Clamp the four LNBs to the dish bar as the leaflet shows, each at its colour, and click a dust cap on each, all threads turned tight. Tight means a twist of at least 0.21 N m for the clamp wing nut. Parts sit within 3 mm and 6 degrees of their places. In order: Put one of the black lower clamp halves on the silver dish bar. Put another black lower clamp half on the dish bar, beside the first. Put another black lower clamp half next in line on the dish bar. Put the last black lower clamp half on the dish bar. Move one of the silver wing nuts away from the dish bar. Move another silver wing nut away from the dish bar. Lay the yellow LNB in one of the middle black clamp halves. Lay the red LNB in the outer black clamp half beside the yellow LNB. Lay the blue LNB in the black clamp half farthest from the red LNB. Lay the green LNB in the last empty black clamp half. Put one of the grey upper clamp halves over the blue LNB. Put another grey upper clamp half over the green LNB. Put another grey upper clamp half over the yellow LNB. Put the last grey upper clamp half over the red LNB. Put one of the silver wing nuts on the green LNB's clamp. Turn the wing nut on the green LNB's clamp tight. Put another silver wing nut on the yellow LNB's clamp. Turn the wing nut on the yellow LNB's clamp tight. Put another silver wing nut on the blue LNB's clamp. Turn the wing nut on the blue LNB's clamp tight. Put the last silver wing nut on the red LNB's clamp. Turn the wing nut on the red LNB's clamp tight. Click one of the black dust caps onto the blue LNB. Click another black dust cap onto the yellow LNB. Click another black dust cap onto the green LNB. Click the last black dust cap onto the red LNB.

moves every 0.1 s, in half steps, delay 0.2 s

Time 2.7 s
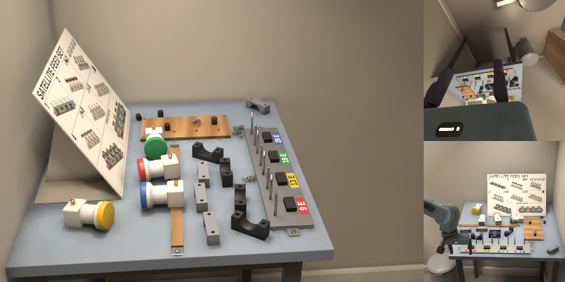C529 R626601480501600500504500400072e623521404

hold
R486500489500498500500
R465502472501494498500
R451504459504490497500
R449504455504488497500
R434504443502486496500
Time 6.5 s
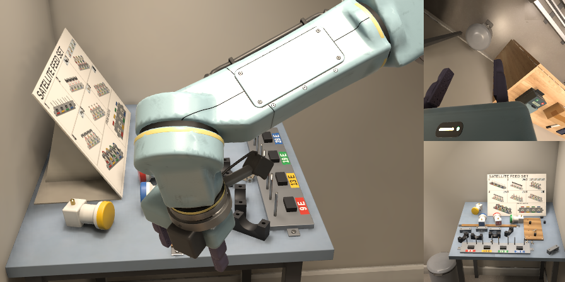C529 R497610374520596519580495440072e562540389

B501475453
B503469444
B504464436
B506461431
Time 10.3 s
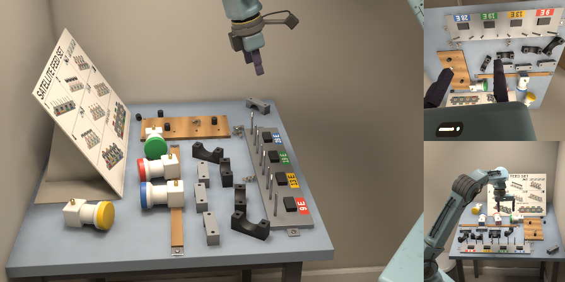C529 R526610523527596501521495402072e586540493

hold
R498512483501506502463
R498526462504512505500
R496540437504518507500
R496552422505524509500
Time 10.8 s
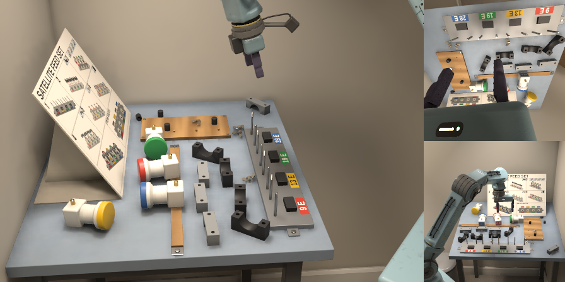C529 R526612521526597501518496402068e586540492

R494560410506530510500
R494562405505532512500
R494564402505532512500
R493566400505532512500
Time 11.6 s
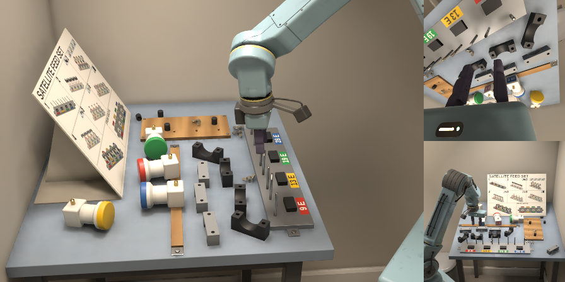C529 R524638481511599501474504404035e582536481

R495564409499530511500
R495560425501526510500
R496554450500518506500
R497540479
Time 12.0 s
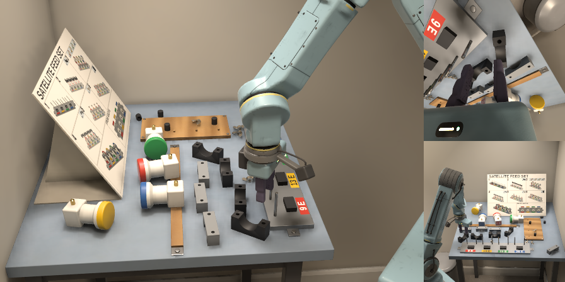C529 R523651463503600500454502411035e573538473

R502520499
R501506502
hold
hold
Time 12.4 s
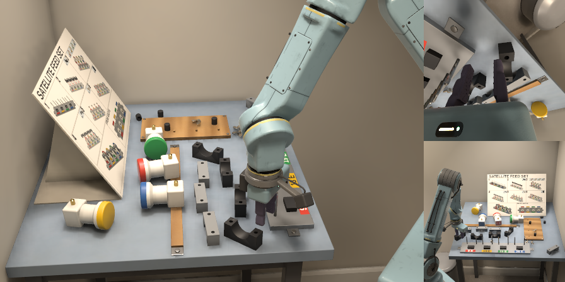C529 R522660456501600500447500415035e566541469

R492500488500504500500
R483498478500506500500
R479498473500506500500
R483498478
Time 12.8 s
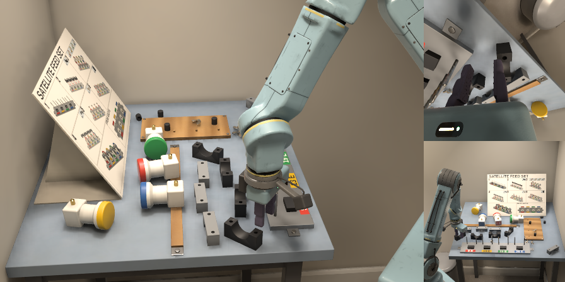C529 R521660455501600500446500416035e565541469

R491500487500502500500
hold
hold
R495502494501508502500
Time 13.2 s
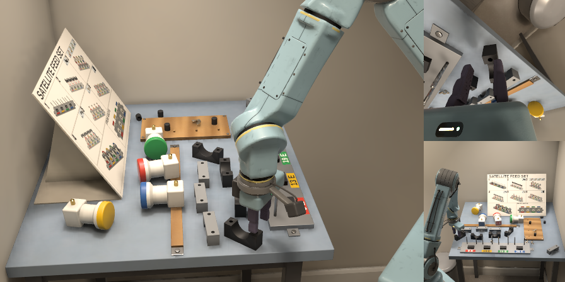C529 R518660451501600500444500417035e563542466

R488506489501514502500
R491518492500510500500
R499532498
R503532500
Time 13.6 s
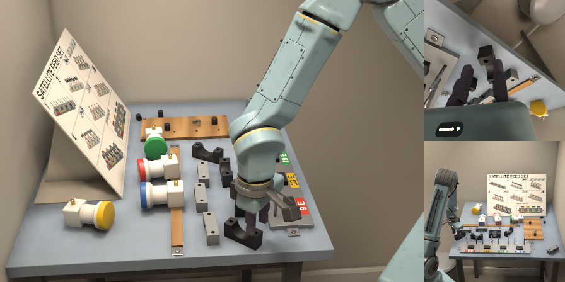C529 R516661449500600501438500421035e562543464

R503526503
R503512503
R501504502
hold
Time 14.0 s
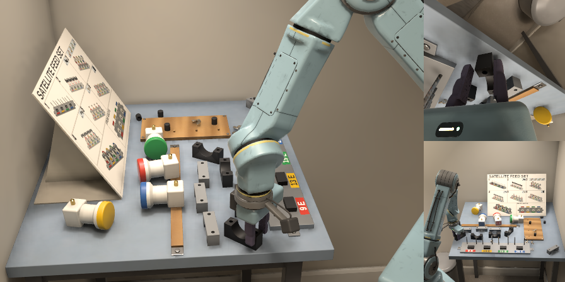C529 R517667450500600500438500422035e558546463

R500500500500500500479
hold
hold
hold
hold
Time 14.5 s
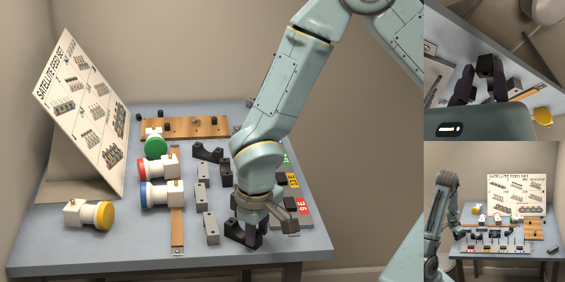C529 R517667450500600500438500422033e558546463

hold
hold
hold
R500480500
R500456503500502500500
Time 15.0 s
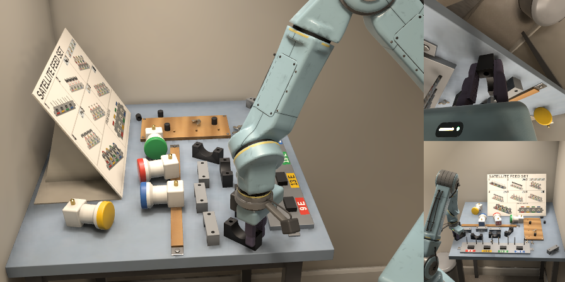C529 R517667450500600500438500422023e558546463

R505424509500510500500
R510406521500522500500
R522410544500548500500
R535434568500572500500e570458508
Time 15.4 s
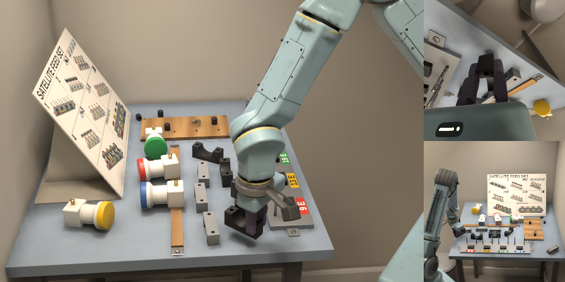C529 R517658451500600500435500424023e564541464

R541466578499584498500
R540492577500584500500
R527512556500562500500
R515520532500534500500
